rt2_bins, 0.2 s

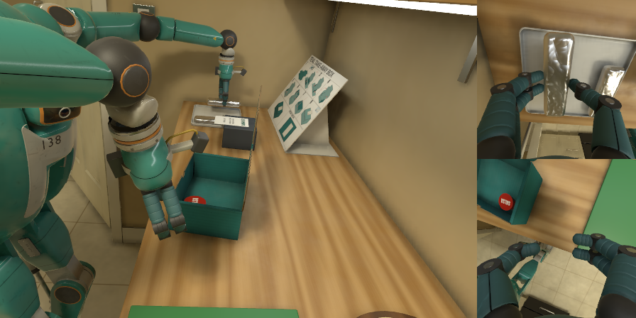R 428 -232 153, 18 25 -95, 42 -89 -16, 45, tips 0 -32 130, 12 30 131, -12 30 130. L 462 647 66, 4 0 -100, 14 -99 0, 37, tips 0 27 146, 12 -27 147, -12 -27 147. Base. Camera 516 -632 466, 2 89 -46, 99 3 11

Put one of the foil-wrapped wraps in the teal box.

0 128 128 128 128 128 128 164 128 128 128 128 128 128 128 128 128 125 128 162 128 128 128 210 128 128 128 128 128 128 128 128 128 128 128 128
